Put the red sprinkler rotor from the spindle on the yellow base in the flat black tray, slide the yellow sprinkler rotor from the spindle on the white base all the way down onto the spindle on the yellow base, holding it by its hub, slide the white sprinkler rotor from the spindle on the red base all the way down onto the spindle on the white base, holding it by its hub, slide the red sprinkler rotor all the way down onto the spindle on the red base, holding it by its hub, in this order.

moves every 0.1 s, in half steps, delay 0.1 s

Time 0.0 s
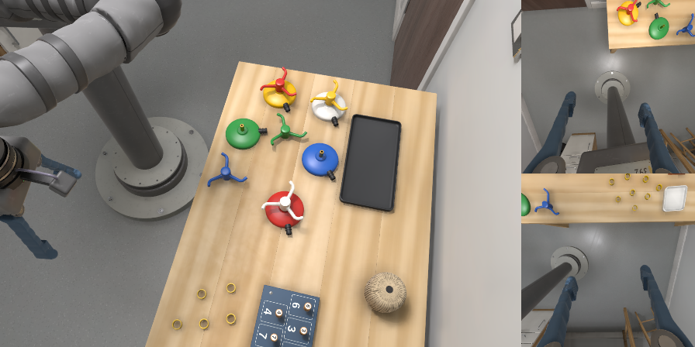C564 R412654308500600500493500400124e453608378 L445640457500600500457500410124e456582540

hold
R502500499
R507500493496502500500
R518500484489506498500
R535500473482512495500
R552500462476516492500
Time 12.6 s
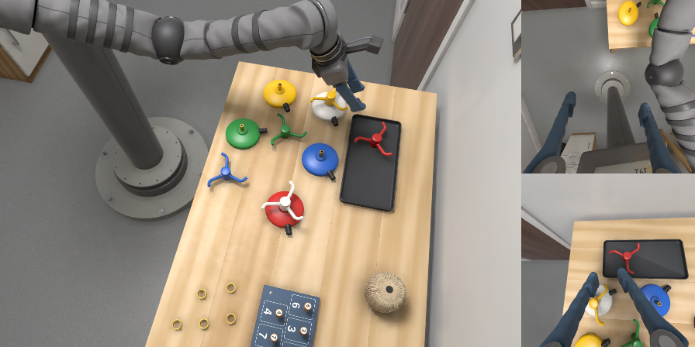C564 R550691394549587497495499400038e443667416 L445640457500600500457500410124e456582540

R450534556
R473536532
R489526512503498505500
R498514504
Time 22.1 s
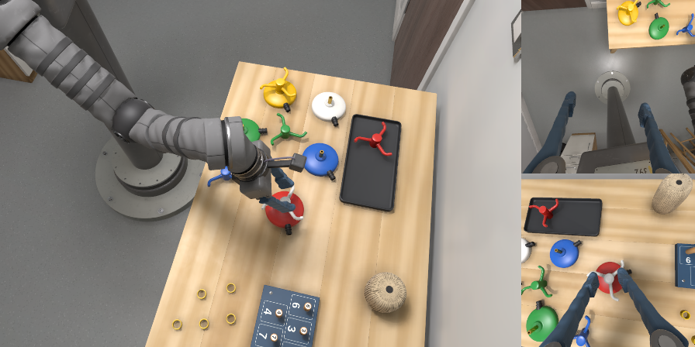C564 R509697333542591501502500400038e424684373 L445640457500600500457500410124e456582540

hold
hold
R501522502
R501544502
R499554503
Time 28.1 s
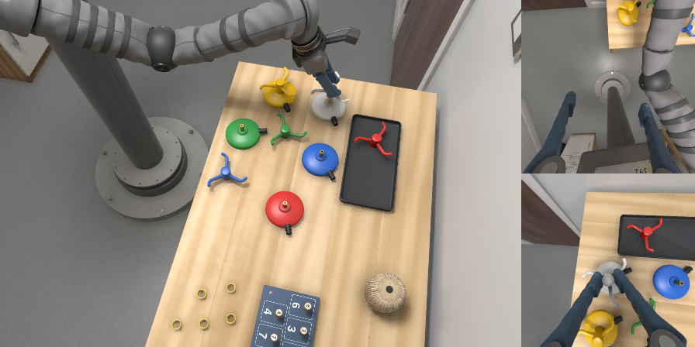C564 R539698405542591501501500400022e438675417 L445640457500600500457500410124e456582540

hold
hold
R498502501
hold
hold
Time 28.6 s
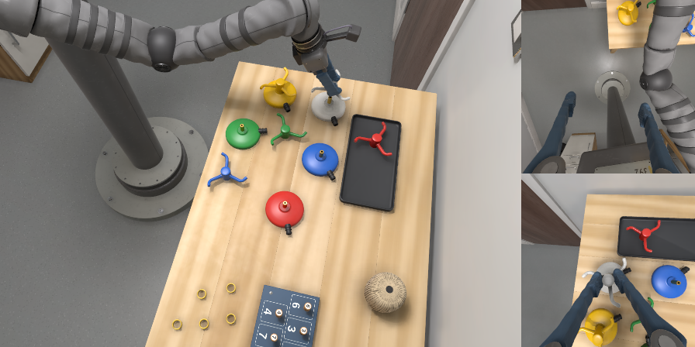C564 R539696405542591501502500400022e438675417 L445640457500600500457500410124e456582540

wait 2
R500506500501500502500
R498514501505500504500
R498520501
R500520500
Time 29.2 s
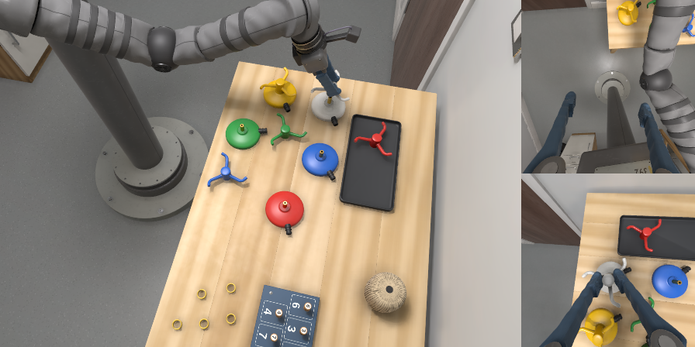C564 R539698405541591502502502400022e438675417 L445640457500600500457500410124e456582540

R500518500
R500516500
R500516500
R500516500
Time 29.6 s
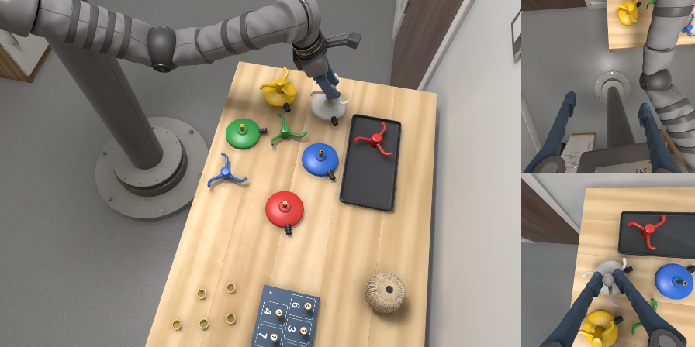C564 R539701405541591503502502400022e437676417 L445640457500600500457500410124e456582540

hold
hold
hold
hold
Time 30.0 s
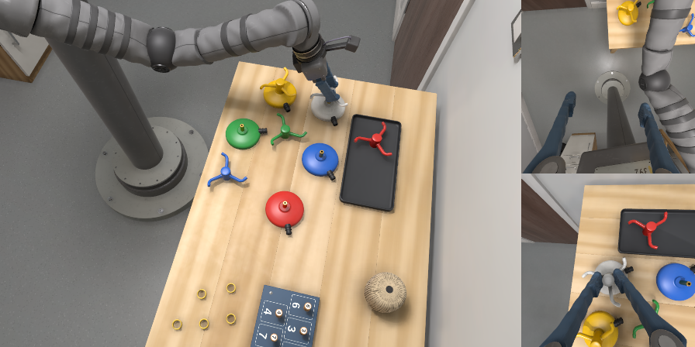C564 R539703405541591503502502400022e437676418 L445640457500600500457500410124e456582540

R500510500
R500520500
R500526500
R500522500
hold
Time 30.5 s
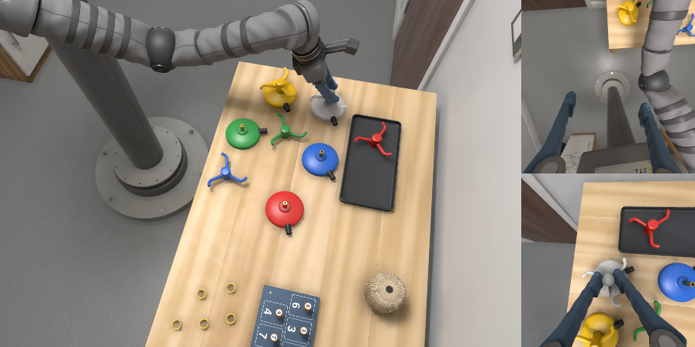C564 R539705405541591503502503400022e436677418 L445640457500600500457500410124e456582540

hold
hold
R500504500500500500516
hold
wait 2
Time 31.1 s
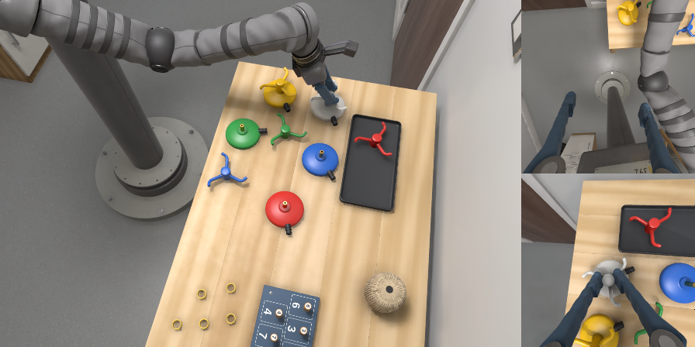C564 R539706405541591503502502400022e436677419 L445640457500600500457500410124e456582540

hold
hold
hold
hold
R500476500e508494490
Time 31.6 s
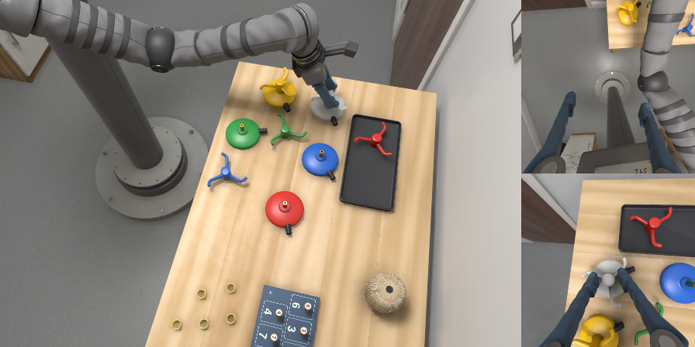C564 R539707405541591503502502400038e436677419 L445640457500600500457500410124e456582540

R504454495e515484486
R525440472498504497500e527470478
R548446448497508492500e535458473
R570462424499512487500e538454466
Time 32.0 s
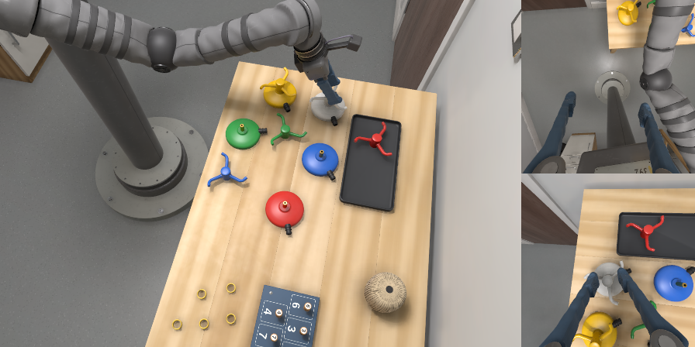C564 R541700403542591502500502400038e438675417 L445640457500600500457500410124e456582540

R582478412498516482500e537452465
R587492406497518481500e535452461
R589502405496518479500
R582512412495516482500
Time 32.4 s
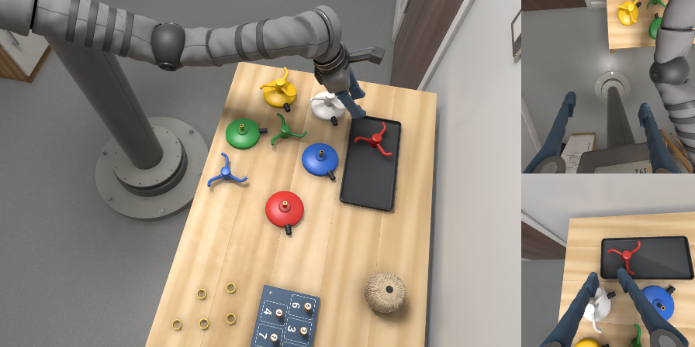C564 R555696389549587497492501400038e444667411 L445640457500600500457500410124e456582540

R570522424496512483500
R547530451497508488500
R525532472
R508524490
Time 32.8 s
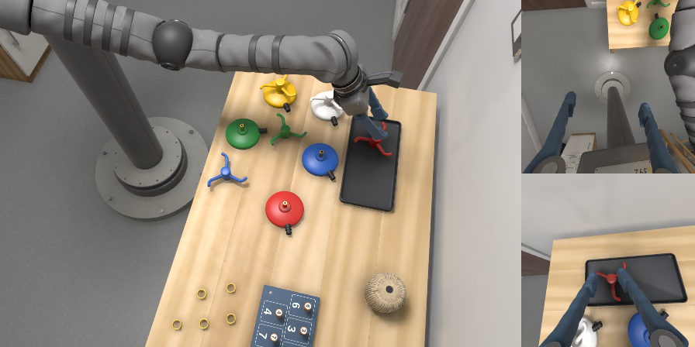C564 R565700377555583492485500401038e449658404 L445640457500600500457500410124e456582540

R503514498
hold
hold
hold
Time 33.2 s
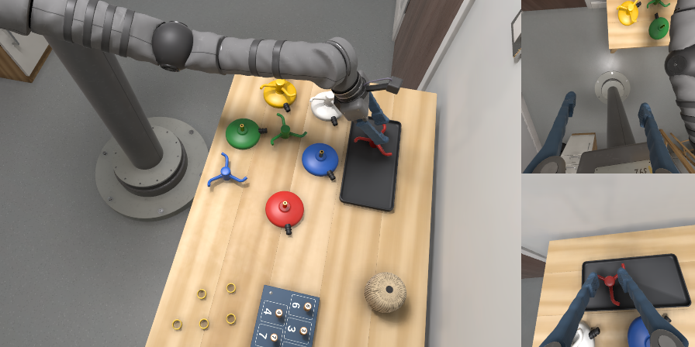C564 R566703376557582491485500401038e449658403 L445640457500600500457500410124e456582540

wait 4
R500522500
R500542500
R500552500
R502542499
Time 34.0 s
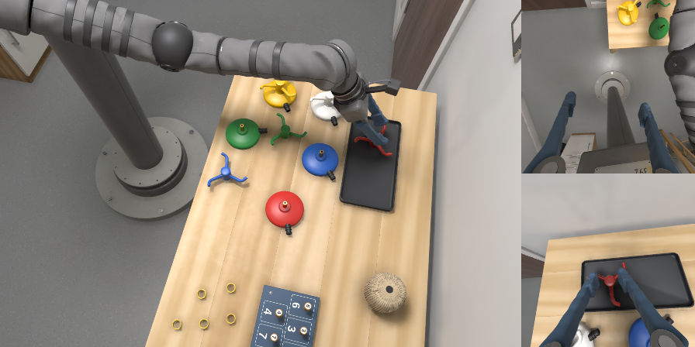C564 R566705376556582491485500401038e449659403 L445640457500600500457500410124e456582540

R500526500
hold
hold
R500500500500502500474
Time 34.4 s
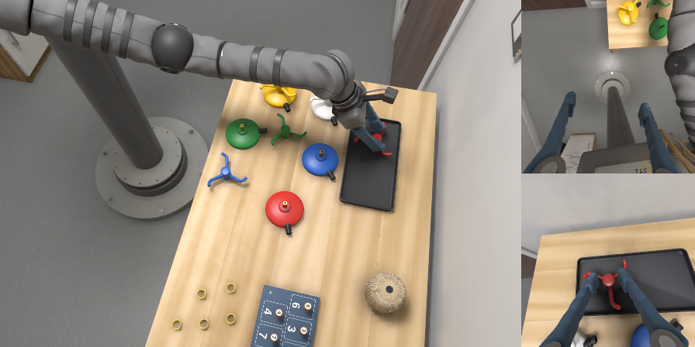C564 R566711376557582491485500401038e448660403 L445640457500600500457500410124e456582540

hold
hold
hold
hold
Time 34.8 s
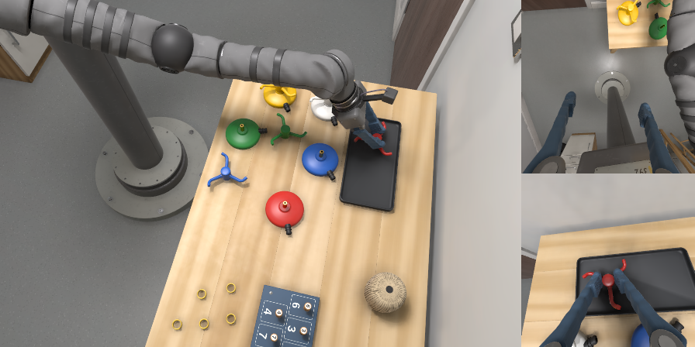C564 R566711376556582491484500401022e448660403 L445640457500600500457500410124e456582540

R500500500
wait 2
R500482500
R500464500
R500440500
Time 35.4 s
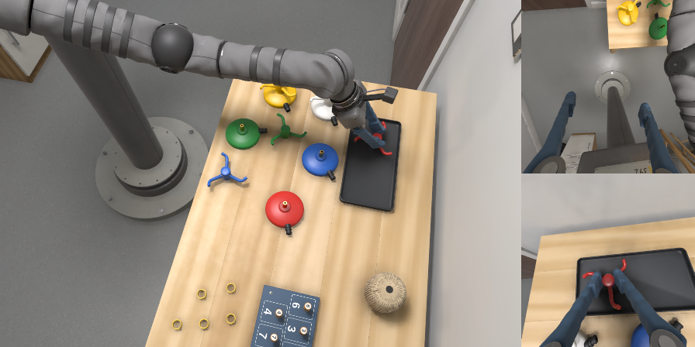C564 R566710376557582491484500401022e448660403 L445640457500600500457500410124e456582540

R495426496
R474422478
R447428458
R421446439
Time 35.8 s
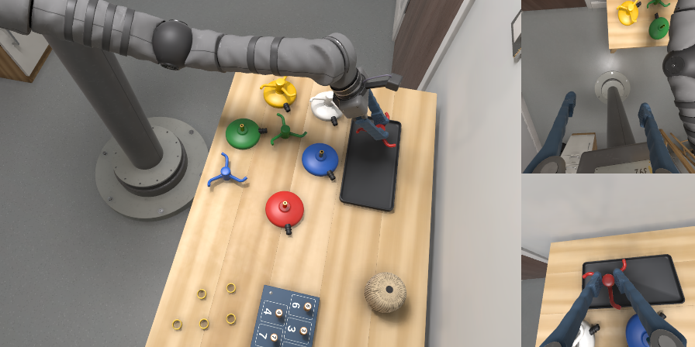C564 R564698374557582490484500401022e449659404 L445640457500600500457500410124e456582540

R406464430e462568481
R400478424e457568470
R398486422e456564461
R398492422e457558459
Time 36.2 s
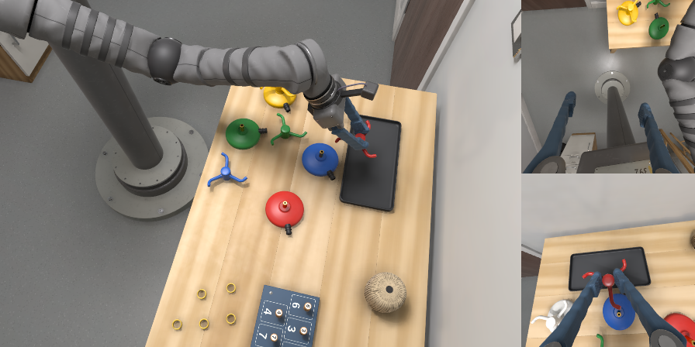C564 R549691363557582490484500401022e443669403 L445640457500600500457500410124e456582540

R397494421e454554454
R395498420e453552449
R395502420e450548444
R396506419e446546442
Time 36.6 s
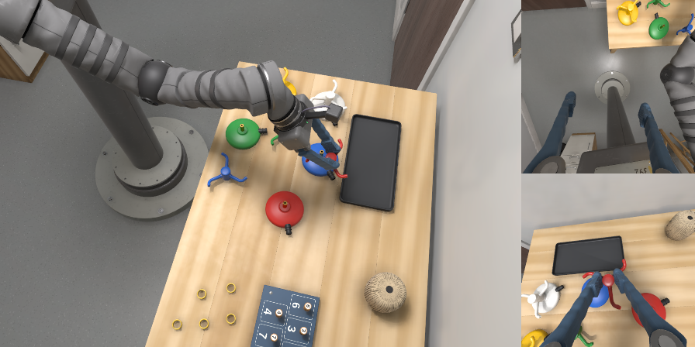C564 R531690350557582490484500401022e435679396 L445640457500600500457500410124e456582540

R397510421e445542440
R405516425e445538447
R416522435e449534457
R443528456
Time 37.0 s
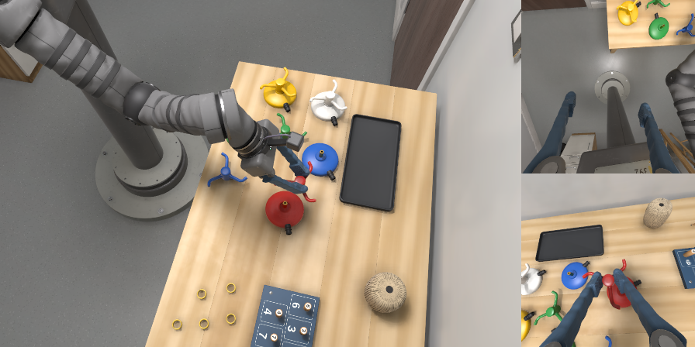C564 R515692337557582490484500401022e426687387 L445640457500600500457500410124e456582540

R468530475
R487522491
hold
hold
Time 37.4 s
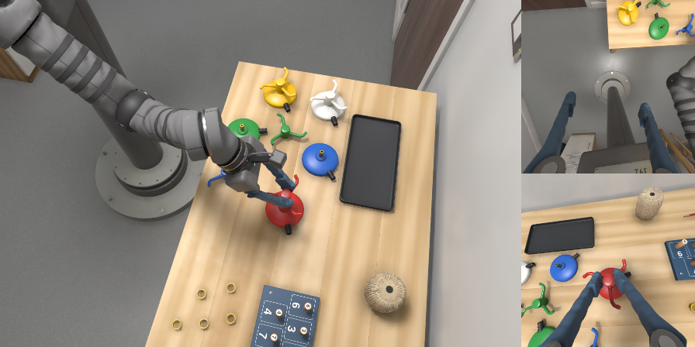C564 R509696333557582491484500401022e421690384 L445640457500600500457500410124e456582540

hold
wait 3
R500512500
R501522502
R501526502
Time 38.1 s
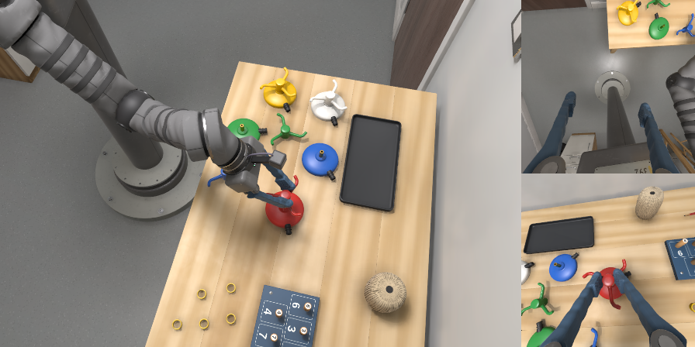C564 R509697333556582491484500401022e421691385 L445640457500600500457500410124e456582540

R500522500
R500520500
R500518500
R500514500
